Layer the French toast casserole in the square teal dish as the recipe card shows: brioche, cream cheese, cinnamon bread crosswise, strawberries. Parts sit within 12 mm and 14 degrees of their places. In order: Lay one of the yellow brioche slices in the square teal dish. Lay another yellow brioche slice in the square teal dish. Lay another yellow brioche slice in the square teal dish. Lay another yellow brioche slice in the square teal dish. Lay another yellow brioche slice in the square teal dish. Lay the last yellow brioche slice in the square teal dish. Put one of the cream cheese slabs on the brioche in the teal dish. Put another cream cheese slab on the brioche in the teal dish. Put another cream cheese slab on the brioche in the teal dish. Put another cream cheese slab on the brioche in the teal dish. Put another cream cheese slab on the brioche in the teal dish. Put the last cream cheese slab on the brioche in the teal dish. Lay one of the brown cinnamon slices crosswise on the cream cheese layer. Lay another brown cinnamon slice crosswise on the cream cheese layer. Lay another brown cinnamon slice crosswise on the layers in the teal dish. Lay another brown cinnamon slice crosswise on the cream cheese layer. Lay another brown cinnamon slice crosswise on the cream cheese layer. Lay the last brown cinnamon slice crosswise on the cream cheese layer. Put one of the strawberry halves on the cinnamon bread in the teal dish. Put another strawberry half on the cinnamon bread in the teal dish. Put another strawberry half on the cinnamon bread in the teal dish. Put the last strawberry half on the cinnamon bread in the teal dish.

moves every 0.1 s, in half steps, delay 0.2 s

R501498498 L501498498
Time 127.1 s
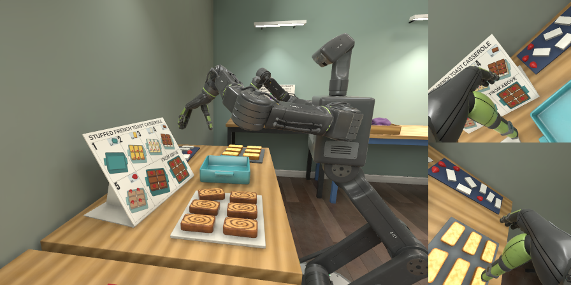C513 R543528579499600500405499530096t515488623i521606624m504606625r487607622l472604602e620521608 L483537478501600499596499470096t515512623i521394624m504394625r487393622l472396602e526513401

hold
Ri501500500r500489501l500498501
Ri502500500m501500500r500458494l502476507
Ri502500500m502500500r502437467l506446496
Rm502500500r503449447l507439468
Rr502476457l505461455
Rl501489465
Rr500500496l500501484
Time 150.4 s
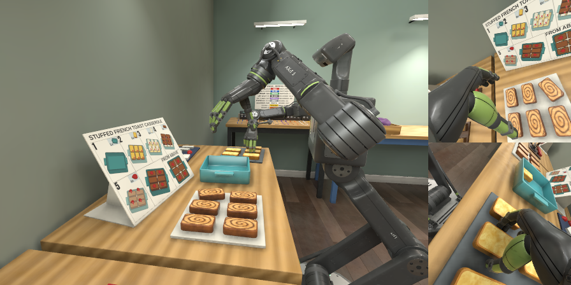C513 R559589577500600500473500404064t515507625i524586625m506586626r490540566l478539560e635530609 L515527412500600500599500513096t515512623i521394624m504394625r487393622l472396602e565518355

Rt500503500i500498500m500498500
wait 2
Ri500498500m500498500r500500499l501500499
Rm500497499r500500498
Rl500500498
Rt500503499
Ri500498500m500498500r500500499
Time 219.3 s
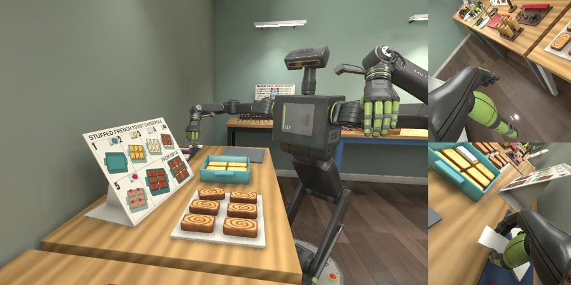C513 R476575560499599489491489401035t515522624i524571626m506572625r491540565l478539558e533529636 L608527406500600500544500590096t515512623i521394624m504394625r487393622l472396602e683518415

R541492382490502503500
R541494382490502501500
R543494381490502501500
R543496383490502501500e443474434 Le498500501
R541496383490502501500e441470425
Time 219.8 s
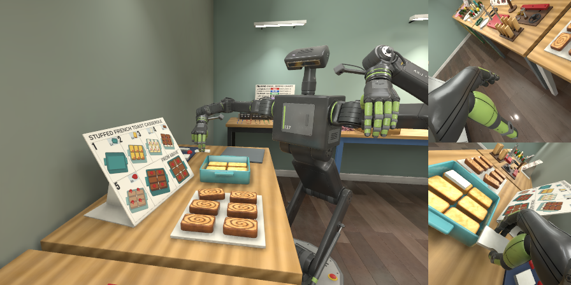C513 R487572527498598480490480403035t515522624i524571626m506572625r491540565l478539558e521525627 L608527406500600500544500590096t515512623i521394624m504394625r487393622l472396602e683518415

R540496386490502503500e444470414
R539500390492502502500
R532498411
R524498436496502501500
R510500466
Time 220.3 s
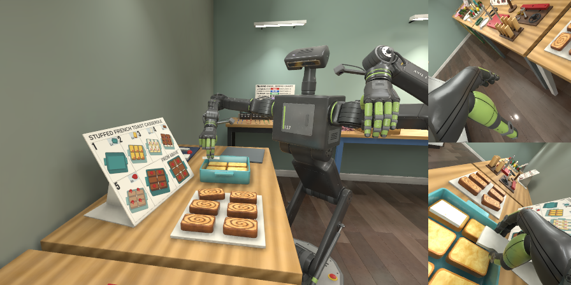C513 R498572495497596473489472405035t515522624i524571626m506572625r491540565l478539558e506518605 L608528406500600500544500590096t515512623i521394624m504394625r487393622l472396602e683519415

hold
hold
R501498504
hold
R501502502
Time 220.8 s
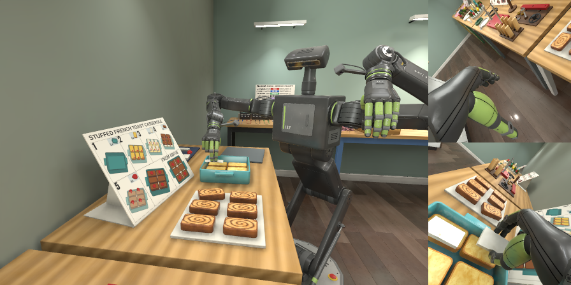C513 R501572485497596471488471405035t515522624i524571626m506572625r491540565l478539558e502518597 L608527406500600500544500590096t515512623i521394624m504394625r487393622l472396602e683519415

R501524504
R503546505
R503550503
R501542502
R501524502t501500500i500501500m500501500l500500501
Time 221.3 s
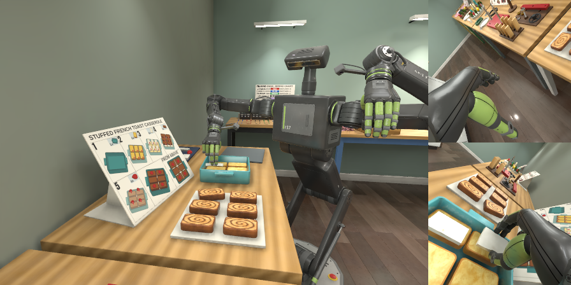C513 R502577486497596471488471405035t515522624i524571626m506572625r491540565l478539558e502520596 L608527406500600500544500590096t515512623i521394624m504394625r487393622l472396602e683519415

Rt500497500i500503500m500502500r500500501
Rt500496500i500504500m500504500l500500502
Rt500496500
R501498502t500498500m500504500
hold
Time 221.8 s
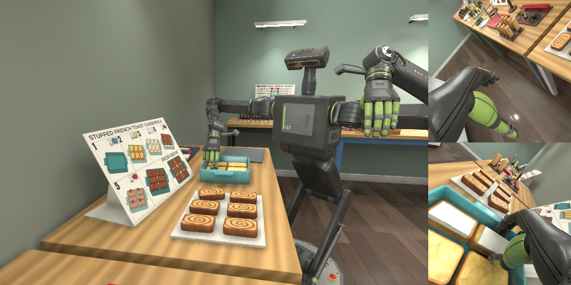C513 R502583486497596471488471405039t515520624i524574626m506573625r491540565l478539559e501524596 L608527406500600500544500590096t515512623i521394624m504394625r487393622l472396602e683519415

Rm500503500
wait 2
R500472500
R498446507t500497500i500504500m500505501e505462511
R485438535502502501500m500503501e517460539
R470446568504502501500t500497500m500501500
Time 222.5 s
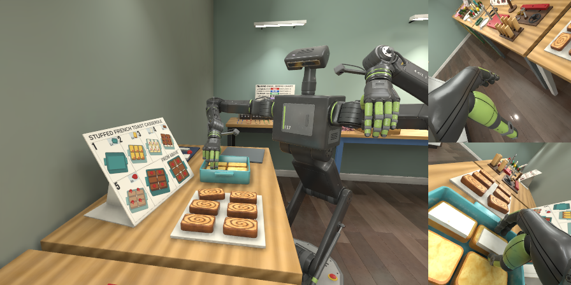C513 R502581486496596471488471405044t515518624i524576626m506577625r491540566l478539560e501523596 L608527406500600500544500590096t515512623i521394624m504394625r487393622l472396602e683519415

R459466596506502498500
R453482610508504498500
R449492613508504498500
R447494613510504497500
R447498613512504497500
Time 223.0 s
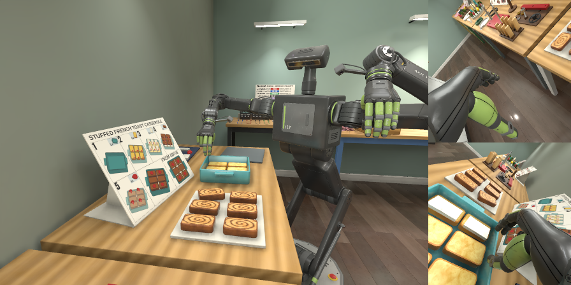C513 R493570505496597475485475404050t515515624i524579626m506579625r491540566l478539560e511519614 L608527406500600500544500590096t515512623i521394624m504394625r487393622l472396602e683519415

R447498613510504499500
R447500613510504499500
R447500613512504497500
R447500611512504497500e531518523
R447500611512506497500e525520516
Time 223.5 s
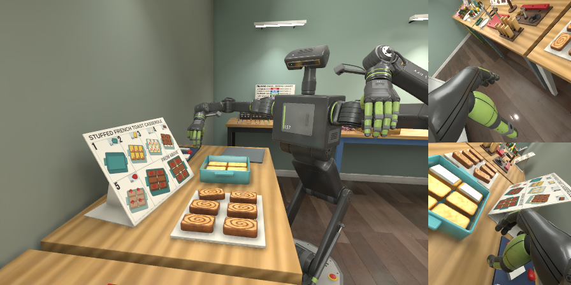C513 R479569537496598483481483403050t515514624i524579626m506579625r491540566l478539560e525526631 L608527406500600500544500590096t515512623i521394624m504394625r487393622l472396602e683519415

R447502613512506497500
R447502611512504499500
R447506611512504499500
R447508611512504499500
R450514608510504497500
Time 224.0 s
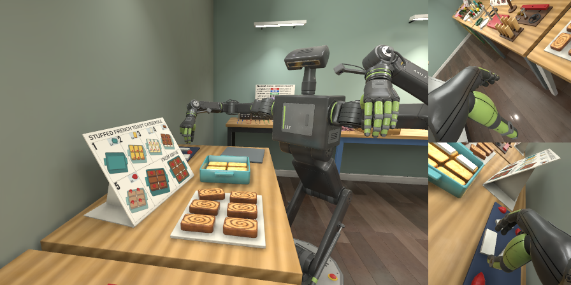C513 R465570569498600492477492403050t515514624i524579626m506579625r491540566l478539560e532530635 L608527406500600500544500590096t515512623i521394624m504394625r487393622l472396602e683519415

R454520599508504498500
R466532573
R480538543506502500500
R491526519
hold
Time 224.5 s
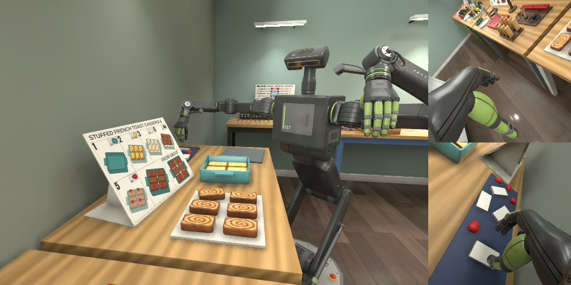C513 R453575596500600498474498403050t515514624i524579626m506579625r491540566l478539560e529528633 L608527406500600500544500590096t515512623i521394624m504394625r487393622l472396602e683519415

hold
hold
R501522496498500501500
R503546495
R501550498
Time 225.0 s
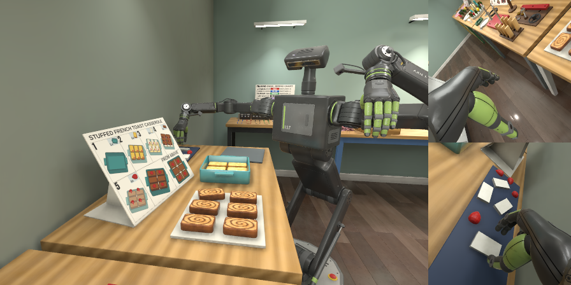C513 R452579599500600501473501404050t515514624i524579626m506579625r491540566l478539560e528528633 L608527406500600500544500590096t515512623i521394624m504394625r487393622l472396602e683519415

R502540499
R502522499
hold
hold
hold
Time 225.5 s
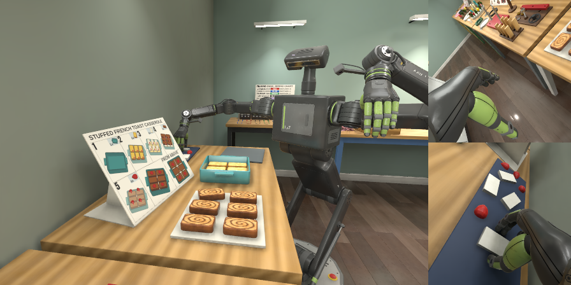C513 R452590598500600500473500404050t515514624i524579626m506579625r491540566l478539560e527528632 L608527406500600500544500590096t515512623i521394624m504394625r487393622l472396602e683519415

hold
Rt500506500i500495500m500495500
R502498499
Ri500494500m500495500
Ri500498500m500499500l501500499
Rt500503500i500498500m500499500r500500499l501500498
Rm500499500r499501498
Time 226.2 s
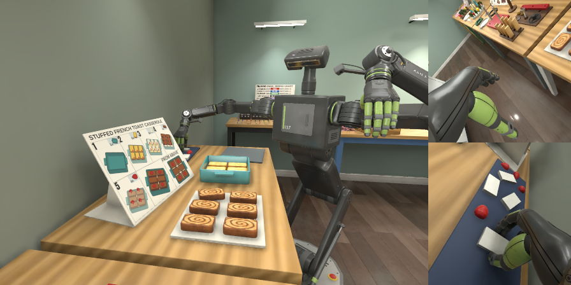C513 R452590598500600499473499404041t515519624i524575626m506575625r491540566l478539560e527528632 L608527406500600500544500590096t515512623i521394624m504394625r487393622l472396602e683519415

Rl500500498
Rt500502500i500498500m500498500r500500498
Rt500503500r500500499
Ri500497500m500498500
Rm500498500
hold
Rm500498500
Ri500498499r500500501
Rl500500501
R499498498
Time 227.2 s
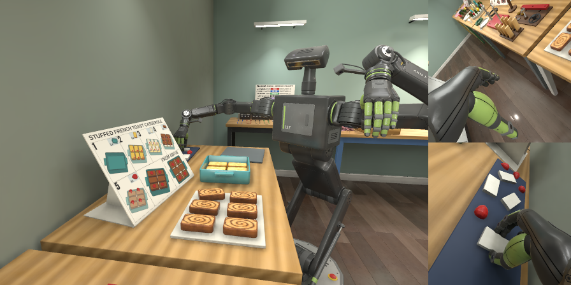C513 R452590598500600500473500404034t515522625i524572626m506572625r490540563l479539557e527528632 L608527406500600500544500590096t515512623i521394624m504394625r487393622l472396602e683519415

R499494498
R501484498
R504462493
R513442480502498499500
R532432450504496499500r500500501e520512511
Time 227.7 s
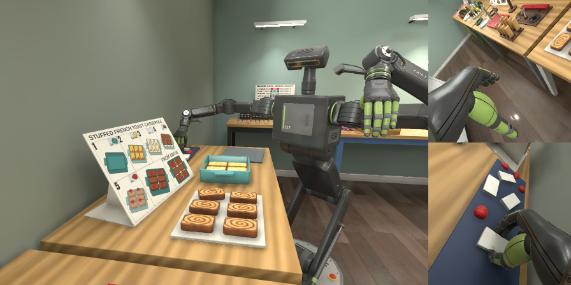C513 R452588598500600500473500404033t515522625i524571625m506571626r490540564l478539558e527528632 L608527406500600500544500590096t515512623i521394624m504394625r487393622l472396602e683519415

R550434423506496498500
R560448407508496498500
R566466400508496498500
R569476395508494498500
R569480395507494496500
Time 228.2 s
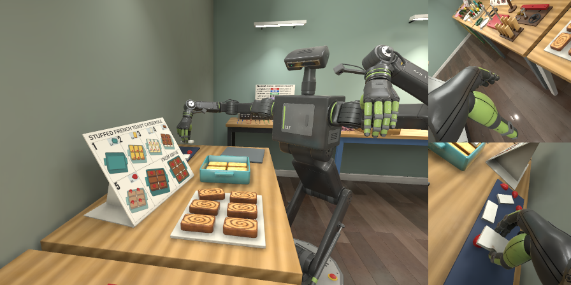C513 R460574586500600503476503403033t515522625i524571625m506571626r490540565l478539558e531530635 L608527406500600500544500590096t515512623i521394624m504394625r487393622l472396602e683519415

R569486395507494496500
R569488395508494498500
R569492395510496497500
R569492393508496498500
R569496395508494498500e447464440
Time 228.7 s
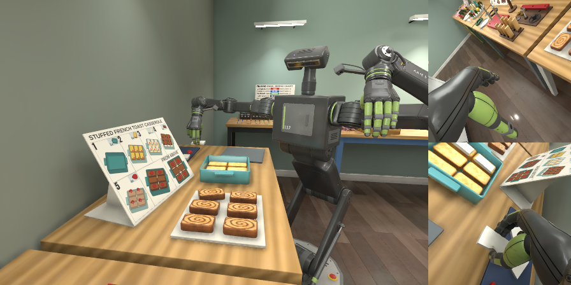C513 R480568554502599513482513403033t515522625i524571625m506571626r490540565l478539558e526526631 L608527406500600500544500590096t515512623i521394624m504394625r487393622l472396602e683519415

R570498397508494498500e445454432
R568502399506496498500
R561510409506498498500
R545520434502498499500
R529526459500498500500
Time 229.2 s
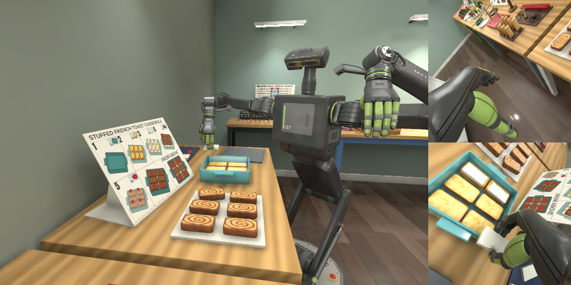C513 R497568528502598520486521403033t515522625i524571625m506571626r490540565l478539558e510516613 L608527406500600500544500590096t515512623i521394624m504394625r487393622l472396602e683519415

R514516484
hold
hold
hold
hold
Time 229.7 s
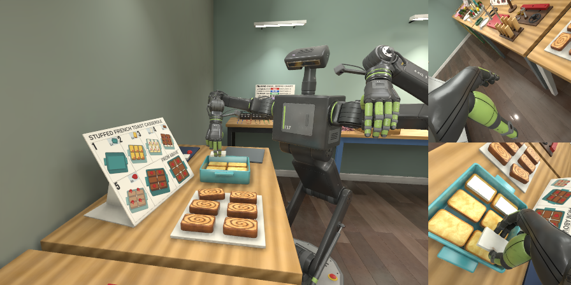C513 R506572514503597523488523404033t515522625i524571625m506571626r490540565l478539558e505514602 L608527406500600500544500590096t515512623i521394624m504394625r487393622l472396602e683519415

hold
R499498504
hold
hold
hold
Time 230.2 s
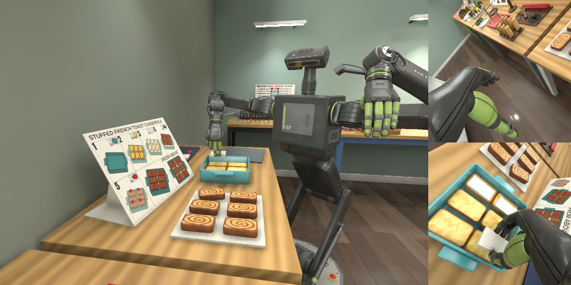C513 R506572515503597523488523403033t515522625i524571625m506571626r490540565l478539558e505514603 L608527406500600500544500590096t515512623i521394624m504394625r487393622l472396602e683519415

hold
hold
hold
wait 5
R501524502
R500548500
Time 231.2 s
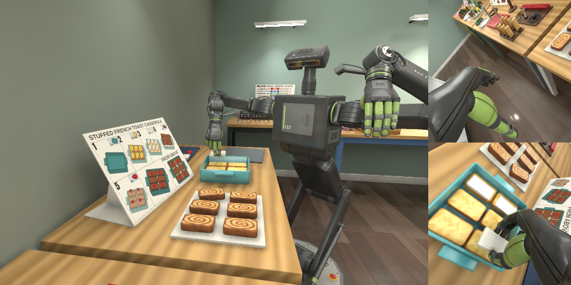C513 R506572515503597523488523403033t515522625i524571625m506571626r490540565l478539558e505514603 L608527406500600500544500590096t515512623i521394624m504394625r487393622l472396602e683519415

R500552500
R501542502
R501524502t500500499i500501501m500501500
Rt500497500i500503501m500503500r500500501l501500501
Rt500495500i500505500m500505500
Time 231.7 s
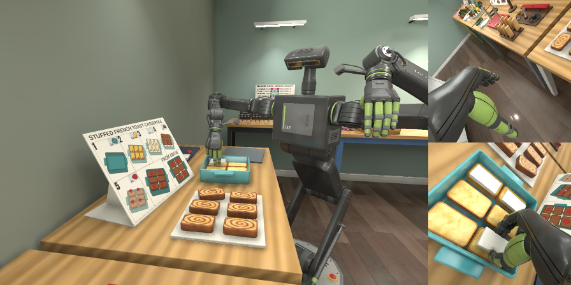C513 R506583515503597523488523403033t515522625i524571625m506571626r490540565l478539558e504518602 L608527406500600500544500590096t515512623i521394624m504394625r487393622l472396602e683519415

R501498502
Rl500500501
hold
hold
hold
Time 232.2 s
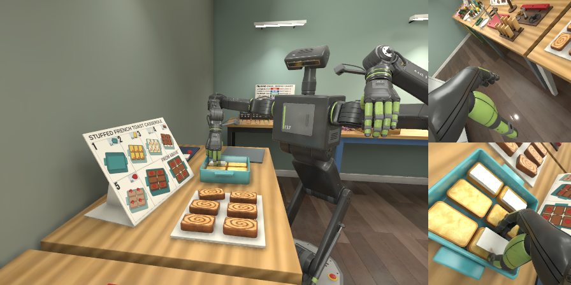C513 R505584515503597523488523403044t515518625i524576625m506576626r490540566l479539560e504518602 L608527406500600500544500590096t515512623i521394624m504394625r487393622l472396602e683519415

hold
R501472502
R497446503499498498500t500497500i500503500m500503500e505478505
R473434509498494499500
R444438521496488501500
R415460531492478500500
R394484538487470499500
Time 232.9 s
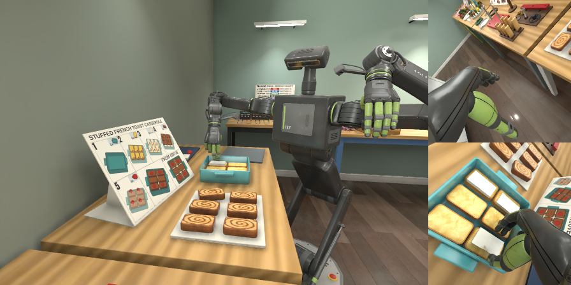C513 R504576515503597522489522403046t515516625i524578625m506578626r490540566l479539560e505515604 L608527406500600500544500590096t515512623i521394624m504394625r487393622l472396602e683519415

R385496543487466499500
R385498543487466499500
R387502542487464497500e487508474
R389506540487466497500e477504452
R400510535489470499500e476506442
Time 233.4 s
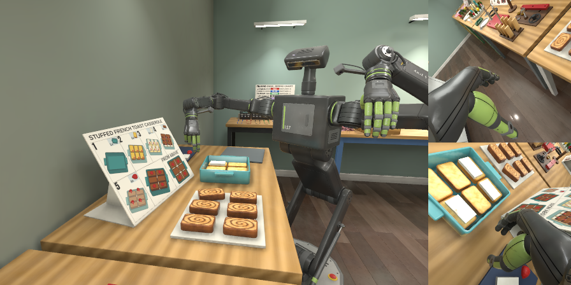C513 R475569525499599512516512402049t515515625i524579625m506579626r490540566l479539560e507518607 L608527406500600500544500590096t515512623i521394624m504394625r487393622l472396602e683519415

R413516531492474500500
R432524526494480500500
R457538518496488499500
R478538510498494501500
R491518505
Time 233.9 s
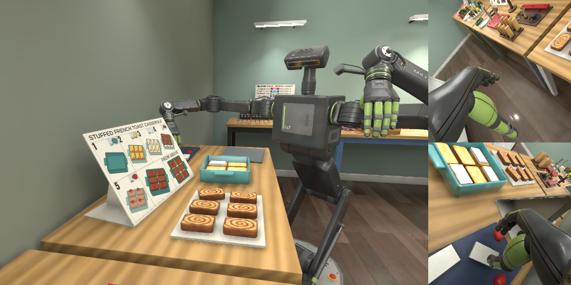C513 R451573534500600502540501409049t515515625i524579625m506579626r490540566l479539560e500522591 L608527406500600500544500590096t515512623i521394624m504394625r487393622l472396602e683519415

hold
R502498501501500502500
R502498501
hold
R502508501
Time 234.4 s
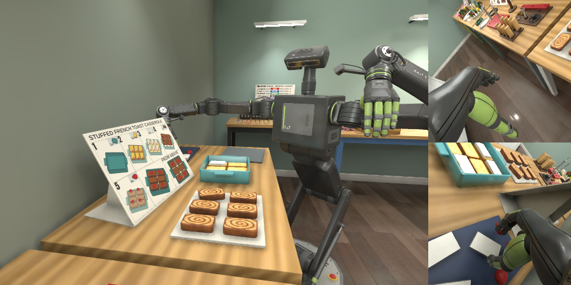C513 R446579535500600500544500410049t515515625i524579625m506579626r490540566l479539560e499525586 L608527406500600500544500590096t515512623i521394624m504394625r487393622l472396602e683519415

R505532503
R505548503
R502548501
R502534501
hold
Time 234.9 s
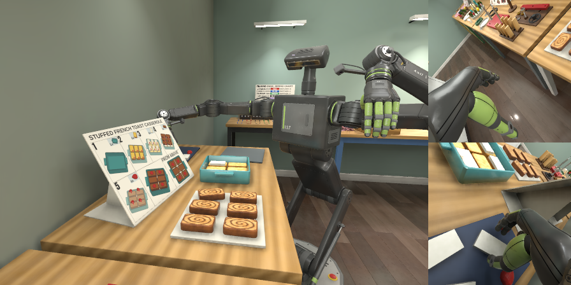C513 R447585536500600500544500410049t515515625i524579625m506579626r490540566l479539560e499528586 L608527406500600500544500590096t515512623i521394624m504394625r487393622l472396602e683519415

hold
Rm500501500
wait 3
Rt501505500i500495500m500495500
hold
Rt500505500i500495500
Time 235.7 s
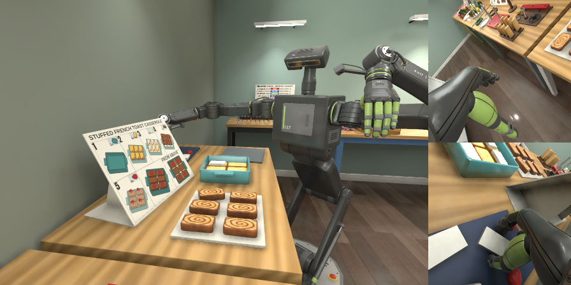C513 R447590535500600500544500410049t515515625i524579625m506579625r490540566l479539560e499530586 L608527406500600500544500590096t515512623i521394624m504394625r487393622l472396602e683519415

Rt500501500i500499500m500500501
Rt500503499i499499500m500499500r500500499l500500499
Rr500500498l500500498
Rt500503500i500499500
Rt500502500i500499500r500500498l500500498
Rm500499500
Rt500502500i500498500
hold
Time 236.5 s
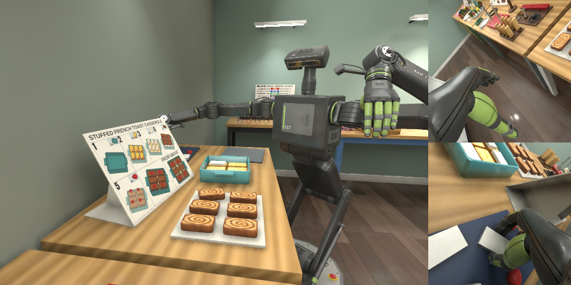C513 R447590535500600500544500410038t515521624i524573625m506574625r490540563l478539557e499530586 L608527406500600500544500590096t515512623i521394624m504394625r487393622l472396602e683519415

Rm500499500
R500498500t500502500i500498500
Rm500499500
Rt500502500m500498500
R502498501i500498500
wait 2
R501494502
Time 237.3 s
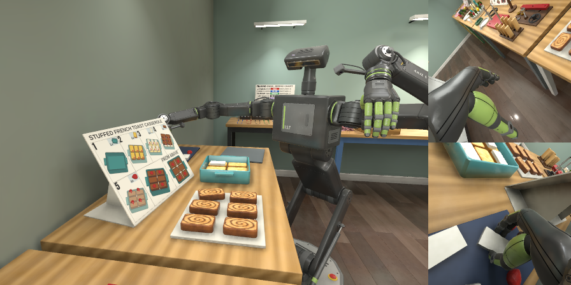C513 R447590535500600500544500410035t515521624i524572625m506572625r490540563l478539557e499530586 L608527406500600500544500590096t515512623i521394624m504394625r487393622l472396602e683519415

R502486501r500500501l501500501
R506466498e500478508
R513446493501504502500
R536432480501512502500
R563430465500520500500
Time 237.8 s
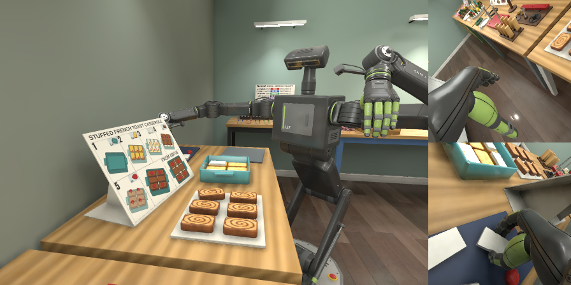C513 R447586535500600500545500410035t515521624i524571626m506571625r490540564l479539558e499527587 L608527406500600500544500590096t515512623i521394624m504394625r487393622l472396602e683519415

R584444451500526500500
R596462441500530500500e523480554
R601474438499530498500e519484540
R605482435498530499500r500500501e513486526
R605488437498532499500
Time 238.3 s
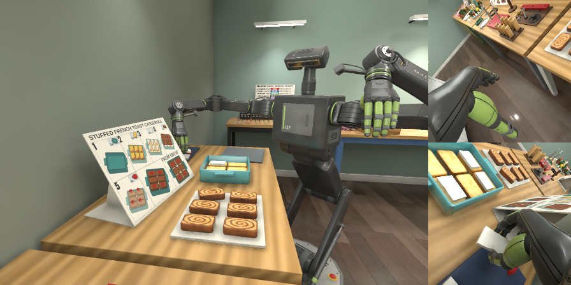C513 R464571524499600501526501403035t515521624i524571626m506571625r490540564l479539558e504520602 L608527406500600500544500590096t515512623i521394624m504394625r487393622l472396602e683519415

R605492437499532498500
R602498440499528498500
R595506444498524499500
R572518458498518501500e489482468
R545526476500510500500e491490473
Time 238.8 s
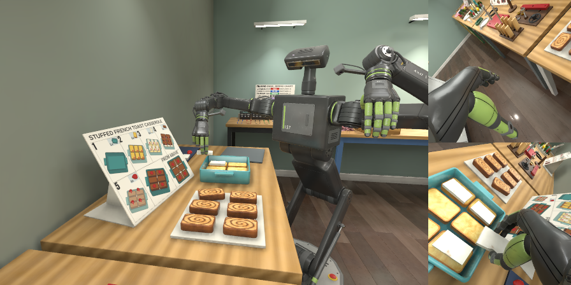C513 R492569506500600501497501400035t515521625i524571626m506571625r490540565l479539558e505516604 L608527406500600500544500590096t515512623i521394624m504394625r487393622l472396602e683519415

R522518490499506498500
hold
hold
hold
hold
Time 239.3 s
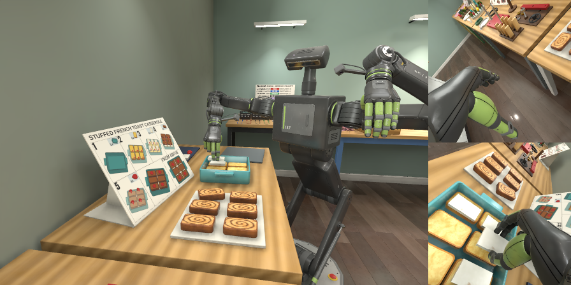C513 R504574500500600500488500401035t515521625i524571626m506571625r490540565l479539558e503514599 L608527406500600500544500590096t515512623i521394624m504394625r487393622l472396602e683519415

R499524502
R499548504
R501552504
R501542502
R501524502t500500499i500501500m500501500l500500501
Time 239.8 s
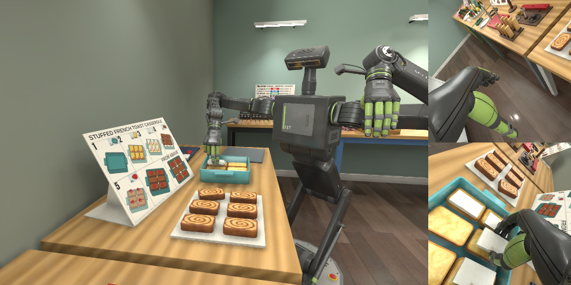C513 R503579500500600501488501401035t515521625i524571626m506571625r490540565l479539558e503516598 L608527406500600500544500590096t515512623i521394624m504394625r487393622l472396602e683519415

Rt500498500i500503500m500503500r500500501
Rt500496500i500505500m500505500l500500501
Rl500500501
hold
hold
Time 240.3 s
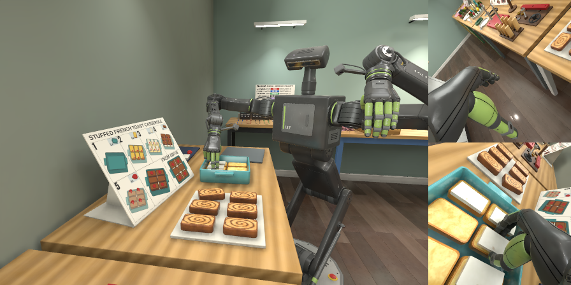C513 R503585500500600500488500401038t515520624i524573626m506573625r490540565l479539559e502519597 L608527406500600500544500590096t515512623i521394624m504394625r487393622l472396602e683519415

hold
R501470502
R501440504500502500500t500497500i500503500m500503500
R498414517500510500500e514470527
R492398533500524500500e521468540
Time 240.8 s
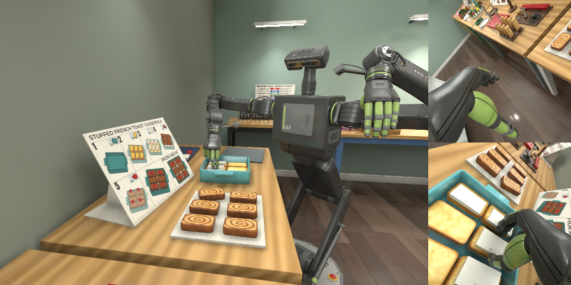C513 R503581500500600500487500401044t515517624i524576626m506577625r490540566l479539560e502518598 L608527406500600500544500590096t515512623i521394624m504394625r487393622l472396602e683519415

R488396557500544500500e531476554
R485404574500562500500
R481412586500570500500
R480416590502570499500
R479420592502570499500
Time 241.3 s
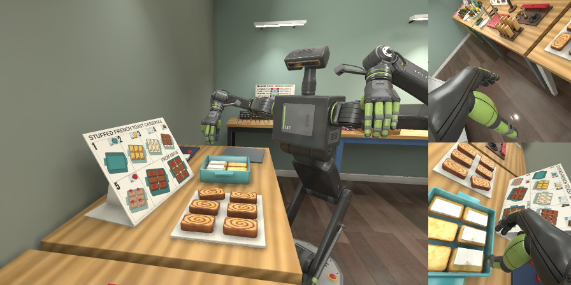C513 R501557511500600499457499410049t515515624i524579626m506579625r490540566l479539560e509512610 L608528406500600500544500590096t515512623i521394624m504394625r487393622l472396602e683519415

R478424595502570501500
R478428595502568501500
R479434592502562499500
R482448579502544499500
R484462558504524499500
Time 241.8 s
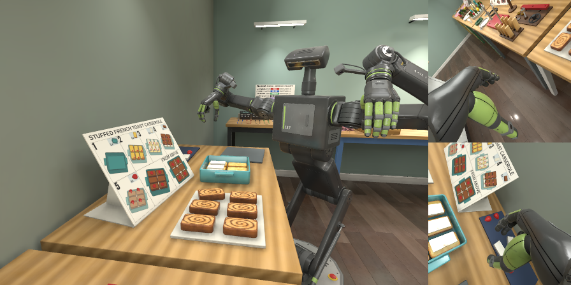C513 R495534540499600499408499460049t515515624i524579626m506579625r490540566l479539560e517514621 L608527406500600500544500590096t515512623i521394624m504394625r487393622l472396602e683519415

R492480531504510499500
R496494509
R500498500
hold
R500498500500500500500
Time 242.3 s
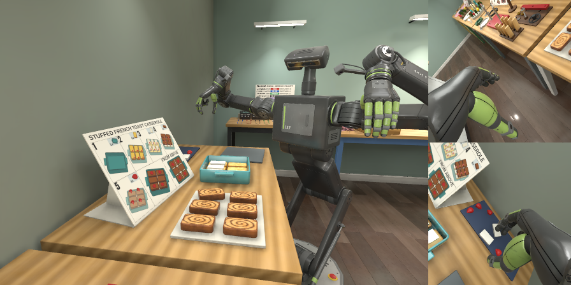C513 R492527550500600500403500476049t515515624i524579626m506579625r490540566l479539560e519515624 L608527406500600500544500590096t515512623i521394624m504394625r487393622l472396602e683519415

hold
B501503498
B504510493
B509521486
B514532478
B518541471
